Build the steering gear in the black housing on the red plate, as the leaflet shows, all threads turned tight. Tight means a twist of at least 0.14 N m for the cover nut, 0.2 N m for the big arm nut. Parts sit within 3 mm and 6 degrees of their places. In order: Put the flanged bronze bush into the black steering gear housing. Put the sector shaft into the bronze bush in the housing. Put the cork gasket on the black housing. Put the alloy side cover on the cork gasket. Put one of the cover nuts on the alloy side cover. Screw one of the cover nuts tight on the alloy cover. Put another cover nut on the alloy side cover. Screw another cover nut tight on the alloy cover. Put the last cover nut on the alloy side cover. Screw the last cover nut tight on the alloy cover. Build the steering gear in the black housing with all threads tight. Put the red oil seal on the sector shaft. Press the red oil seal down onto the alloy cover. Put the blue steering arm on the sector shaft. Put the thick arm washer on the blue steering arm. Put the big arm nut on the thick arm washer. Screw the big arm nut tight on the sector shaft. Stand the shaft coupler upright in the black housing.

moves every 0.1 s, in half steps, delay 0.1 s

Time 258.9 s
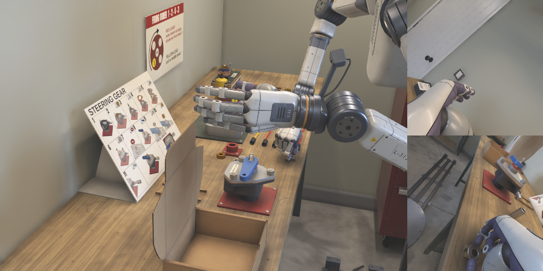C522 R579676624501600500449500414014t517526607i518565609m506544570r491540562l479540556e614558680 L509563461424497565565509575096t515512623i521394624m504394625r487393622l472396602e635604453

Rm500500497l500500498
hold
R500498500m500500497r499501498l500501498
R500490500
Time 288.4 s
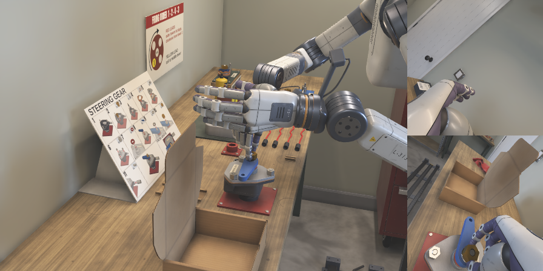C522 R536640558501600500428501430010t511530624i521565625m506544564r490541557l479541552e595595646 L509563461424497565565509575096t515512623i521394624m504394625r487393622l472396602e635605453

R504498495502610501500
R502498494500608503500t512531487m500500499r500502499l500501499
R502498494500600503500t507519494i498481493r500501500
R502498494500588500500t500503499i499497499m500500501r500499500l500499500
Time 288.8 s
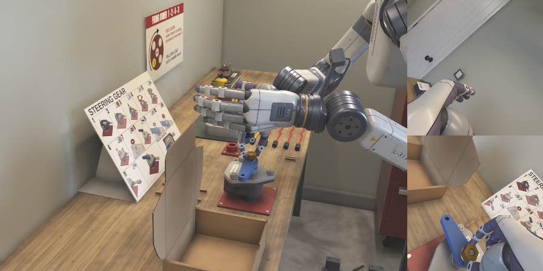C522 R536640558500600500400500497011t514529624i521565625m506545563r490542556l478542551e603608629 L509563461424497565565509575096t515512623i521394624m504394625r487393622l472396602e635605453

R500498493500556500500t499499500i501502500m500500501l500499501
R499498494502500501500t499497500i501503500r500499500
R498498499502448501500t501492500i501506500m500500501r500500502l501500501e490476555
R500500503500412500500t502492500i497507500m500499505r500499504l501499504
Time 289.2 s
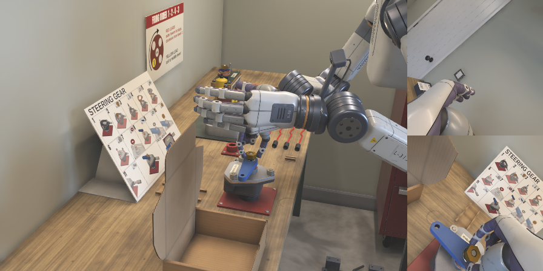C522 R536640557500600500400500504017t512525624i521569625m506545564r490541557l478541552e604609626 L509563460424497565565509576096t515512623i521394624m504394625r487393622l472396602e635604453

R500500503500396500500t502495500i496503500m500498507l501499503
R502500501498390499500t502499500m500499507r500500506l500499502e465430593
R500498500498390499500i497499500m500500505r500500504l501498503
R498498499497392500500m500500503r500501503
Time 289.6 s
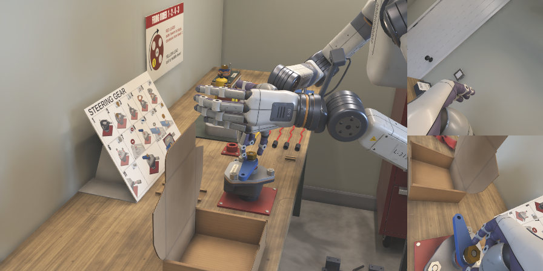C522 R537640557501600501424502436022t515521624i517572625m506543572r490540563l478539556e597596644 L509563461424497565565509575096t515512623i521394624m504394625r487393622l472396602e635604453

R498498499497394500500m500500502r500500502l501499503
R497498500498396499500i499500500r500500502
R496498502498398499500e442454485
R498498499498396499500l500501501
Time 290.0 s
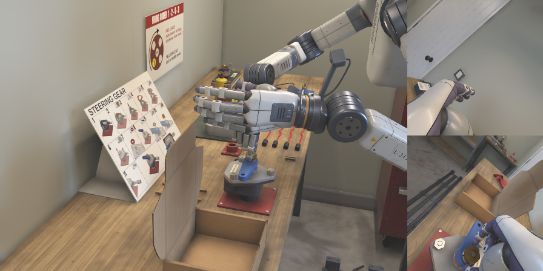C522 R536640558500600502486502401022t515521624i515572625m506543574r490540566l479538558e584583647 L509563461424497565565509575096t515512623i521394624m504394625r487393622l472396602e635604453

R501500498498392499500
R500500497498390499500
R500500497498388499500l500500501
R500500497498388499500
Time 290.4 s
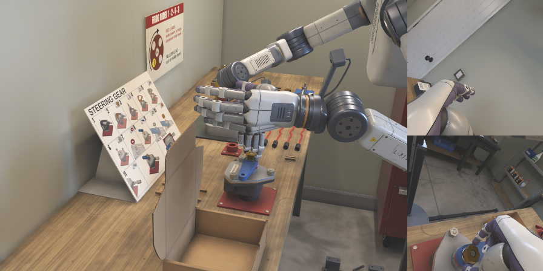C522 R536640557500600500558500419022t515521624i515572625m506543574r490540566l479539559e573579634 L509563461424497565565509576096t515512623i521394624m504394625r487393622l472396602e635604453

R500500500501392498500t500504500i500495500
R500498500501406498500
R500498500502424501500t500504500i500495500e467474437
R500500500502456501500t500504500i500495500
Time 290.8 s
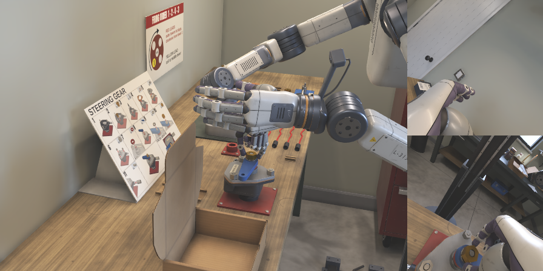C522 R537640557500600500596500472017t515524624i515568626m506543574r490540566l479539560e564575618 L509563460424497565565509576096t515512623i521394624m504394625r487393622l472396602e635604453

R499500502502486501500t500499500i500495500
R500502503500526500500t501505499i501493498l500500499
R500502503500560500500t501515496i502484495m500500498r500500497l500500498
R500502503500590500500t503526492i504476491m500500497l501500497
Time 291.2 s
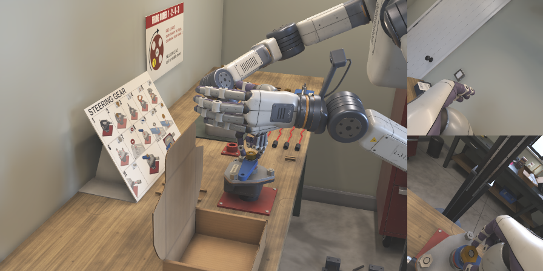C522 R536640557500600500592500461013t514526624i515565625m506543573r490540565l478539559e566575620 L509563460424497565565509575096t515512623i521394624m504394625r487393622l472396602e635604453

R499500504500608500500t505530489i505474489m500500497r500500497e548526591
R501500506500618500500m500500497r500500497l501501497
R504500505500620500500t508528490i501473488m500500497r500500497
R507500507500618500500t510524491m500500497r500500497l501501498
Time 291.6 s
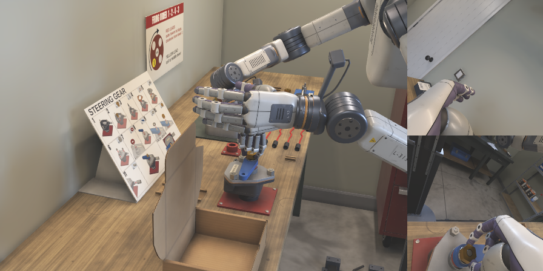C522 R535640556500600501538501408002t505535621i527560624m506543569r490540561l479540555e576581638 L508563460424497565565509575096t515512623i521394624m504394625r487393622l472396602e635604453

R508500506500616500500i493477489m500500497r500500497l500500498e575534564
R508500503498614499500e592572530
R507500500497612500500t513522492i499475488m500500497r500501497l500500498e600594498
R506498502499604502500
